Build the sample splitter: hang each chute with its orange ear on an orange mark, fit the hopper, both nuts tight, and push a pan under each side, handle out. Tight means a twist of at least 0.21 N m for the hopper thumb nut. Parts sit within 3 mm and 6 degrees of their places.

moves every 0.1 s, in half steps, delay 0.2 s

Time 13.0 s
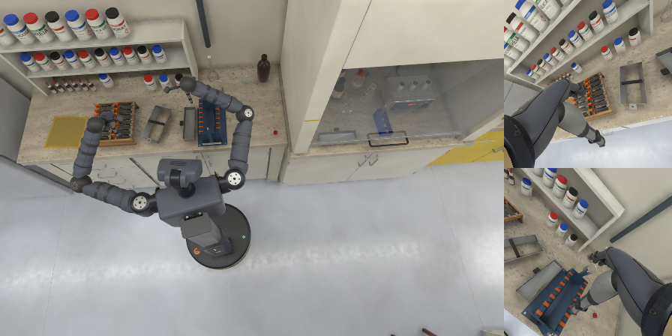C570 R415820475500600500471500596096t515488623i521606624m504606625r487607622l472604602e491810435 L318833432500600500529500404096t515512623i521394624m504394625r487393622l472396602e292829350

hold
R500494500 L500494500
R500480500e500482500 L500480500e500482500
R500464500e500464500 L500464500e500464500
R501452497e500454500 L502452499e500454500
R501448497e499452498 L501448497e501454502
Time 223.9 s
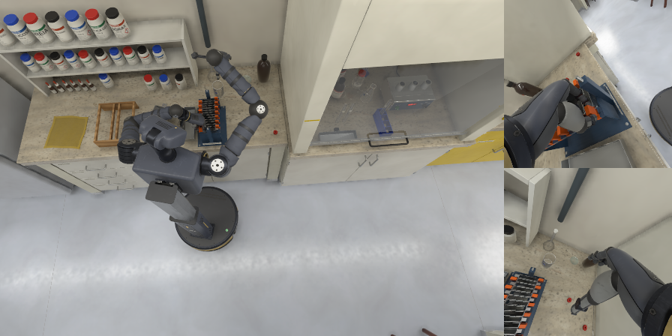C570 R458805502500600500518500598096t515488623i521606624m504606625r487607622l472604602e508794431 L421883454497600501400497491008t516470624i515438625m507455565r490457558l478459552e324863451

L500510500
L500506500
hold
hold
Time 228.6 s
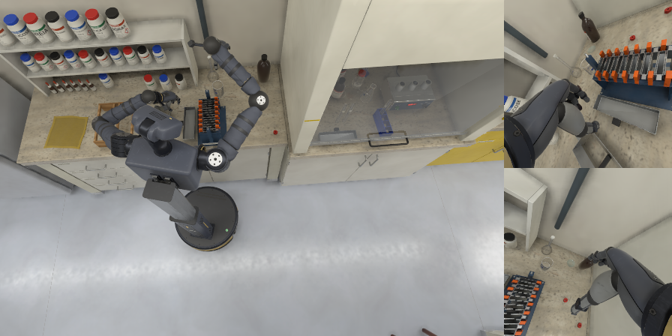C570 R458787502500600500518500598096t515488623i521606624m504606625r487607622l472604602e508776431 L384864482500600500436500423031t515485625i515421626m506457576r490460566l478461559e296838436

Lt500519498i506484498m501446531
Li504492498m501463509
Lm501482500
hold
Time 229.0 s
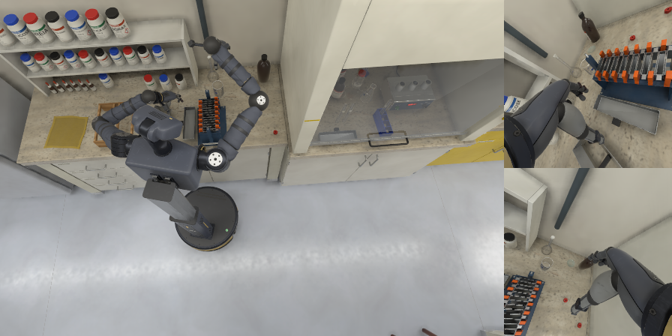C570 R458787502500600500518500598096t515488623i521606624m504606625r487607622l472604602e508776431 L384864482500600500436500423094t515510623i523396625m506405626r490460566l478461559e296838436

hold
L493506499500498500500t500487502i500512502m500509500
L482512499500494500500t500482502i500516502m500511500
L467524500500490500500t500484501i500514501m500511500
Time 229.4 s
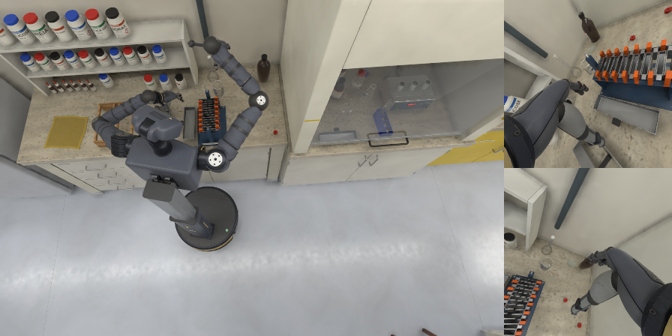C570 R458787502500600500518500598096t515488623i521606624m504606625r487607622l472604602e508776431 L384864482500600500436500423096t515512623i524395624m506395626r490460566l478461559e296838436

L453536497500486500500t500489500i500510500m500511500
L433552498500480500500t500488500i500509500m500512500
L420562499502476499500t500493500i500510500m500512500
L411568499502474499500t500495500i500503500m500506500
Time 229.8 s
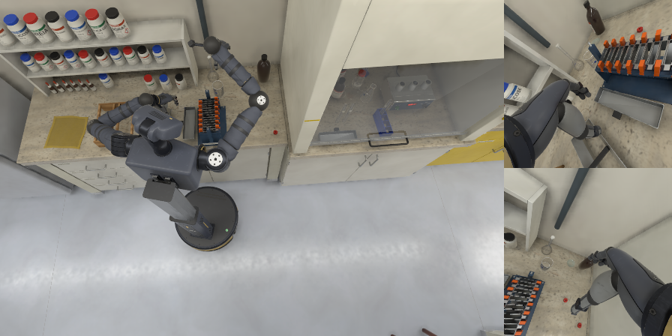C570 R458787502500600500518500598096t515488623i521606624m504606625r487607622l472604602e508776431 L375870482500600500443500418065t515492625i524414626m506411626r490460566l478461559e290837430

L409570498500472500500t500497500i500504500m500505500
L411570497500472500500t500499499i500502499m500501499
L416566499500474500500t500494499i500505499m500504499r500499498l501499498
L429556499500480500500t500499500i500502500m500501500r500499500l501500500
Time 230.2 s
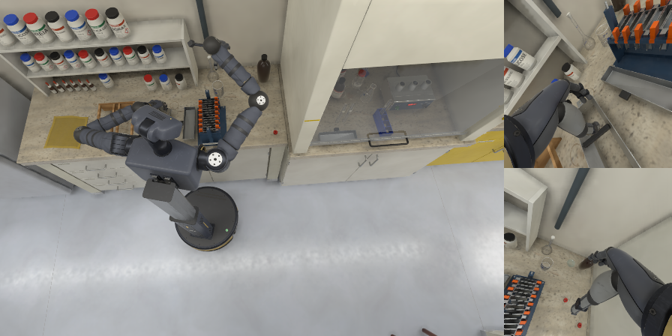C570 R458786502500600500518500598096t515488623i521606624m504606625r487607622l472604602e508776431 L357885482500600500460500408049t515485625i524421626m506420626r490460566l478461559e280831417

L445544499500484500500t500496500i500503500m500503500r500500499l500500499
L469532499500490500500t500502500i500499500m500501500r500500501l500500501
L487522500t500502500l500500501
L497514499
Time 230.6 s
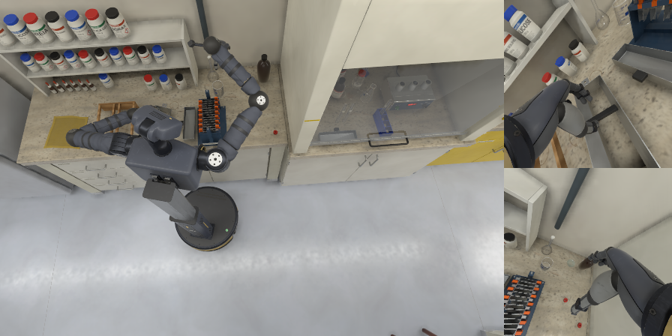C570 R458787502500600500518500598096t515488623i521606624m504606625r487607622l472604602e508776431 L344895481501600500472500404044t515482624i524424625m506422625r490459565l479461558e275825410

hold
hold
hold
hold
hold
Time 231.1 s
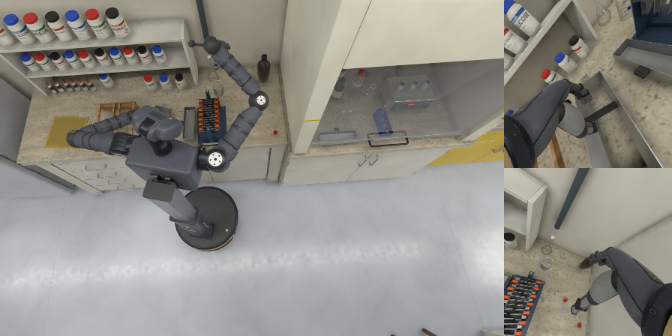C570 R458787502500600500518500598096t515488623i521606624m504606625r487607622l472604602e508776431 L342898481501600500474500403046t515484624i524423625m506423625r490459566l479461559e275826409

hold
L500506500t500495500i500505500m500504500
L500514500
L500524500501498502500i500505500m500504500
L500532500t500496500i500505500m500504500
L500536500i500505500m500504500
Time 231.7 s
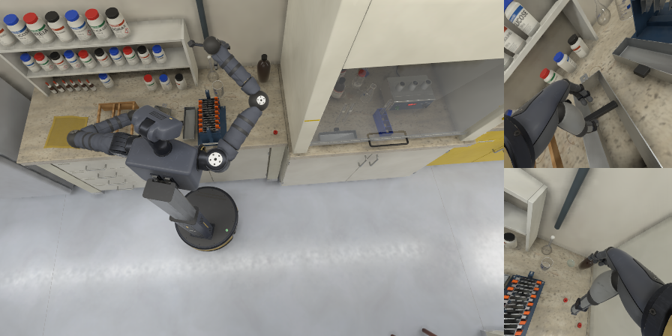C570 R458787502500600500518500598096t515488623i521606624m504606625r487607622l472604602e508776431 L342900481501600500474500403038t515480624i524427625m506427625r490459566l479461559e275827409

L500534500t500497500i500505500m500504500
L500528500t500497500i500505500m500504500
L500518500t500496500i500505500m500504500
L502508499t500496500i500505500m500504500
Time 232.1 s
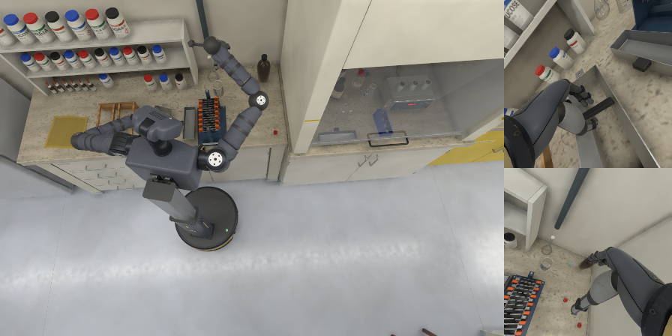C570 R458787502500600500518500598096t515488623i521606624m504606625r487607622l472604602e508776431 L342907481500600500475500403029t515476624i524434625m506432625r490459566l479461559e277832408

Lt500496500i500505500m500504500
Lt500496500i500505500m500504500
Lt500496500i500505500m500504500
Lt500496500i500501500m500504500
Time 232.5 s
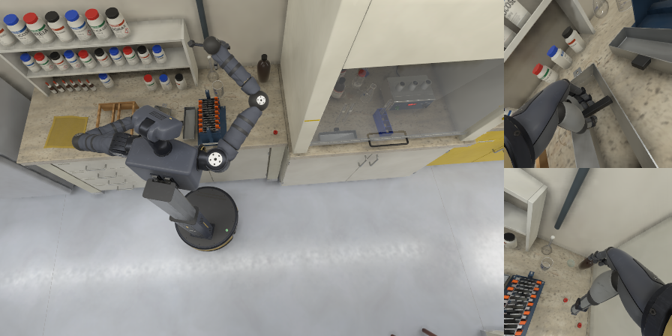C570 R458787502500600500518500598096t515488623i521606624m504606625r487607622l472604602e508776431 L342909481500600500475500403018t515472624i524440625m506437625r490459566l479461559e278833408

L499500498t500496500m500504500
Lt500496500m500505500
Lt500498499i499503499m500501499
Lt500494498i499507498m500503498r500500499l500500499
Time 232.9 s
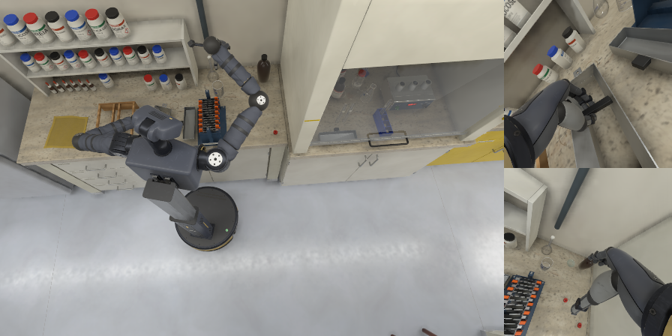C570 R458787502500600500518500598096t515488623i521606624m504606625r487607622l472604602e508776431 L342909482500600501475500403012t515467625i524440626m506441626r490459566l479461559e278833408

L500502500498500501500t501488496i499509497m500506497r500500497l500500497
L500500500t501487496l501500497
Lt501486496r500500497
L500498500r500500497l501499498
L500492500l500500498
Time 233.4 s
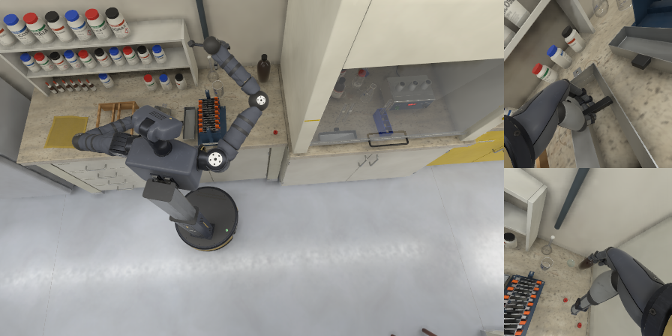C570 R458787502500600500518500598096t515488623i521606624m504606625r487607622l472604602e508776431 L342909481500600500475500403010t515467624i524442625m507442625r490459563l479461557e278833408

L500480500r500500497l500500498
L501460502m499506497l500500498
L505442502r500499497l500499498
L516424506
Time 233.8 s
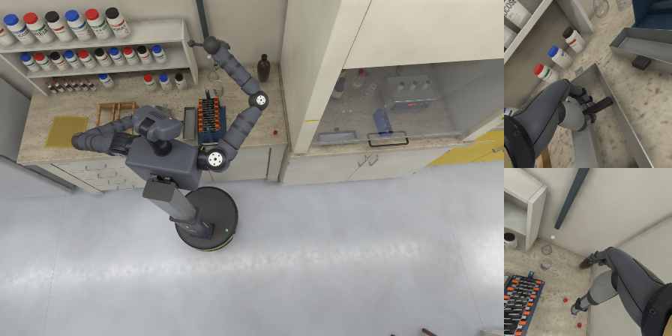C570 R458787502500600500518500598096t515488623i521606624m504606625r487607622l472604602e508776431 L342907481500600500475499403010t515466624i524442625m507441625r491460560l479460554e277832408

L527412512500498500500
L541406523500496500500t502487496r499499498l500499499e511500533
L551404534500494500500e525520546
L557400542500494500500e537532558
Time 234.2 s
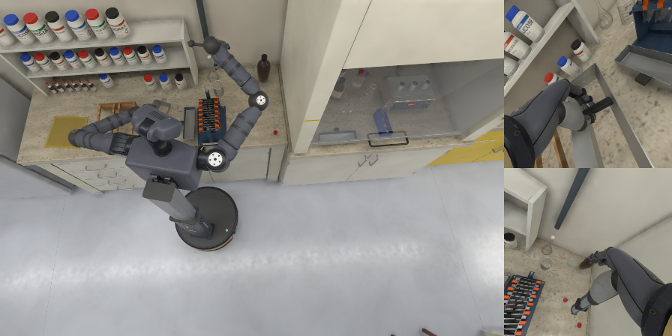C570 R458786502500600500518500598096t515488623i521606624m504606625r487607622l472604602e508776431 L346891483500600500476500403010t515466624i524443625m506442625r491459557l479459552e276827411

L558398544500494500500e547532569
L557398542500494500500e555526578
L557400542500494500500e564518583
L562404544500494500500e576510589
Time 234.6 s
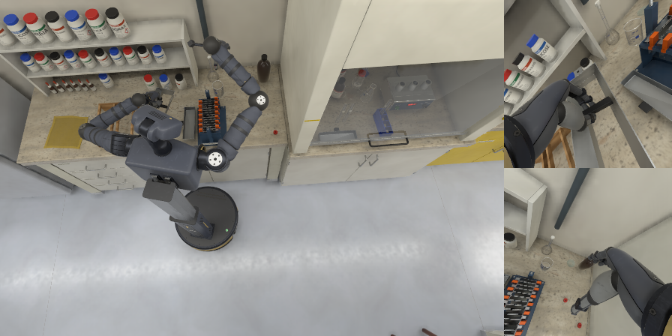C570 R458787502500600500518500598096t515488623i521606624m504606625r487607622l472604602e508776431 L357870492500600500480500402010t515467624i524442625m506442625r490458556l478459551e283833423

L569410545500492500500e586502592
L582422544500490500500e597494592
L594434538500488500500
L603452523503486501500
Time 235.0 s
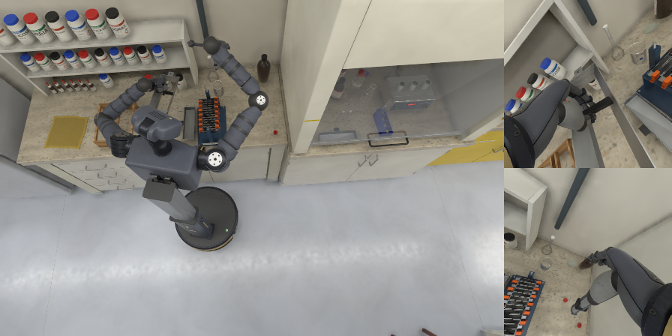C570 R458787502500600500518500598096t515488623i521606624m504606625r487607622l472604602e508776431 L371851502500600499485499401010t515467624i524442625m506442625r490458556l478459551e299835441

L609468503503486501500
L611482478502486499500
L612490456500486500500e598486537
L613498435500484500500e585462536
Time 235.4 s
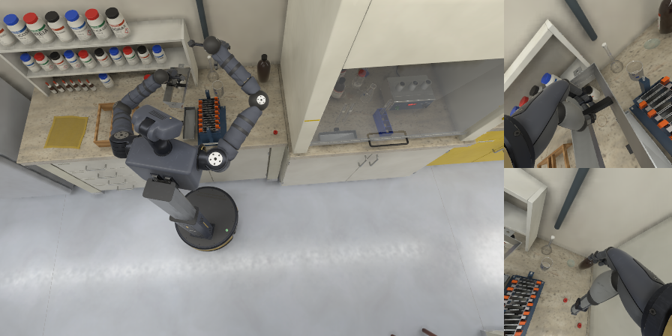C570 R458787503500600500518500598096t515488623i521606624m504606625r487607622l472604602e508776431 L390843506499600500494500400010t515467624i524442625m506442625r490458556l478459551e322833457

L610500423500486500500e578442535
L603512422500490500500e576444527
L591524430500492500500e570452519
L571530448e556460512
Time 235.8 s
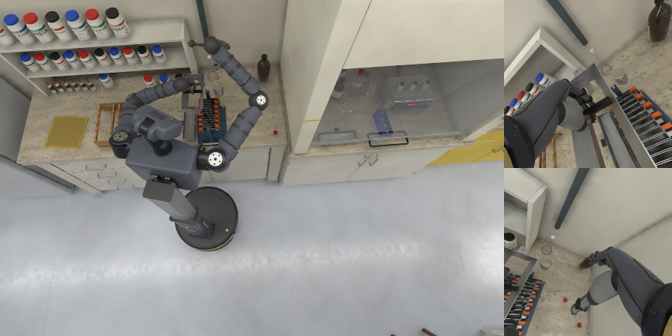C570 R458787502500600500518500598096t515488623i521606624m504606625r487607622l472604602e508776431 L417843492499600500506500400010t515467624i524442625m506442625r490458556l478459551e342826465

L551528468e536468508
L528524485e520478504
L510516493499500498500e503486503
L499506498e496494502
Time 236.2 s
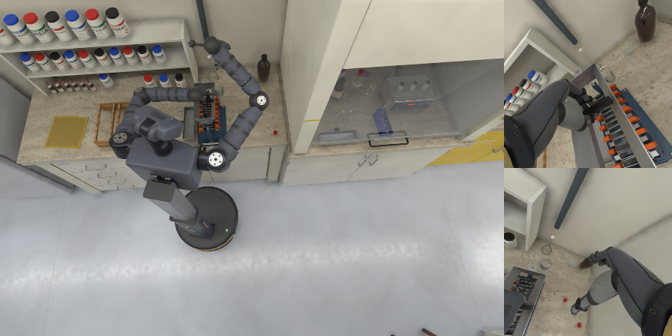C570 R458787502500600500518500598096t515488623i521606624m504606625r487607622l472604602e508776431 L431849483499600500508500400010t515467624i524442625m506442625r490458556l478459551e354818468

Le498496501
L500498500
hold
hold
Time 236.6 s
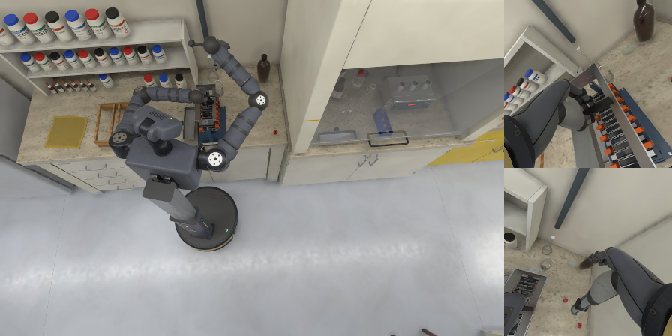C570 R458787502500600500518500598096t515488623i521606624m504606625r487607622l472604602e508776431 L432851482499600500508500400010t515467624i524442625m506442625r490458556l478459551e355816468

hold
hold
hold
hold
